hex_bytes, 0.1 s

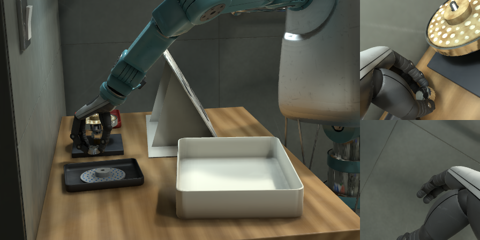R 369 415 1939, -36 84 41, -21 -50 84, 70, tips 15 4 125, 21 89 125, 4 90 125. L -217 422 1332, 0 100 0, 98 0 -21, 20, tips 15 -29 124, 22 -64 125, 4 -65 125. Base. Camera 465, -1 26 97, 100 2 0

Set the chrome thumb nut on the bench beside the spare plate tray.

800800800800800800460800800800800800800800800800803804851800800800F16800800800800800800800800800800800800
